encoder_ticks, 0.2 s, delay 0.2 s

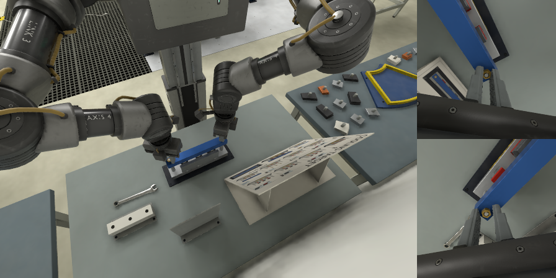R joints 82 24 -124 125 -62 -26 -141, 343 -194 133, 0 0 -100, 54 84 0, 21. L joints 85 -7 -126 113 -58 -17 -102, 327 25 133, 0 0 -100, -79 61 0, 12. Torso joints 923. Base. Camera 675 -163 741, -50 19 -85, 37 93 -1
2986,2319,632,3468,1346,1749,443,21,3021,1968,617,3328,1382,1857,892,12,923,0,0,2048

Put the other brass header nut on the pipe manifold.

2985,2320,632,3468,1347,1748,441,21,3030,1961,603,3328,1402,1863,319,0,924,0,0,2048
